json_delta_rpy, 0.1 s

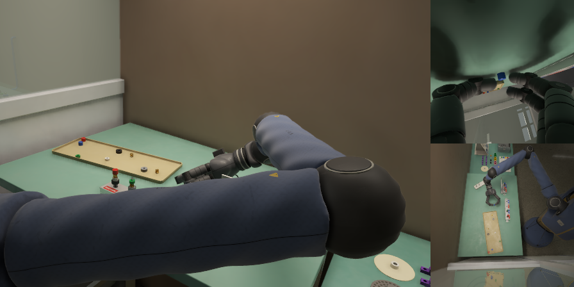R 456 -678 16, 36 76 -55, -77 57 28, 19, tips 0 -22 158, 15 21 160, -15 19 159. Base. Camera -394 -479 501, 88 -30 -37, -28 -95 9

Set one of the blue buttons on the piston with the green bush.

{"arm": {"grip": 0.15}}
